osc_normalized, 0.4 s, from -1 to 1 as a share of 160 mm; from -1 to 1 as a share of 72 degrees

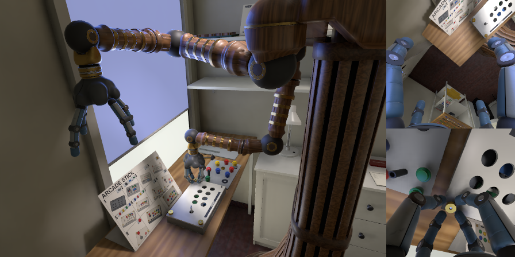R 532 -54 919, 0 -1 -100, 39 92 -1, 34, tips 0 -27 179, 27 0 179, 0 27 179, -27 0 179. L 526 487 1450, 0 0 -100, 0 -100 0, 195, tips 0 110 179, 110 0 179, 0 -110 179, -110 0 179. Base. Camera -27 914 1722, 45 -80 -39, -88 -47 -7

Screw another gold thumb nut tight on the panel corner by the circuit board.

[-0.001, -0.002, 0.002, -0.002, 0.000, 0.413, 0.79, 0.000, 0.047, 0.000, -0.029, 0.000, 0.000, -0.001, -0.048, -0.001, 0.032, -0.002, 0.000, 0.000, -0.003, 0.001, 0.000, 0.000, 0.000, -1.00, 0.000, 0.000, 0.000, 0.000, 0.000, 0.000, 0.000, 0.000, 0.000, 0.000, 0.000, 0.000, 0.000, 0.000, 0.000]
